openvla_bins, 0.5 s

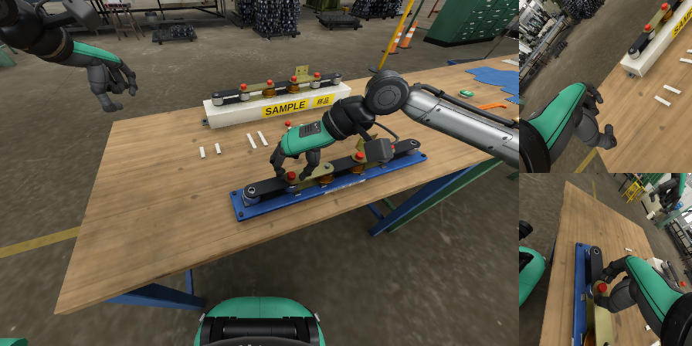R 77 1 407, 0 63 78, -99 -13 11, 31, tips 15 24 125, 24 70 126, 6 70 126, -10 41 66, -21 40 60. L -308 -163 405, 0 64 77, -1 77 -64, 30, tips 16 -16 107, 16 -77 107, 6 -44 74, -10 -40 66, -22 -39 60. Base. Head 0 40. Camera 390, 0 -64 -77

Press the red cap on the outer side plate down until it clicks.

128 128 128 128 128 128 11 128 133 128 128 119 128 129 127 128 128 128 128 128 128 128 128 128 128 128 128 128 80 128 128 128 128 128 128 128 128 128 128 128 128 128 128 128 128 128 128 128 128
